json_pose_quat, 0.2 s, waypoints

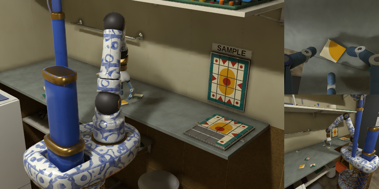R 352 260 51, 0 -1 -100, 99 -12 0, 68, tips 0 -42 147, 36 21 147, -36 21 146. Base. Camera -816 -1154 838, 63 67 -39, 73 -68 1
{"arm": {"position": [0.352, 0.260, 0.051], "rotation": [0.003, 0.748, 0.663, -0.004], "gripper": 0.068, "thumb": [0.000, -0.042, 0.147], "index": [0.036, 0.021, 0.147], "middle": [-0.036, 0.021, 0.146]}, "base": [0.000, 0.000, 0.000]}

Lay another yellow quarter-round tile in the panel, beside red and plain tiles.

{"arm": {"position": [0.353, 0.261, 0.047], "rotation": [0.002, 0.748, 0.663, -0.003], "thumb": [0.000, -0.041, 0.147], "middle": [-0.036, 0.020, 0.147]}}
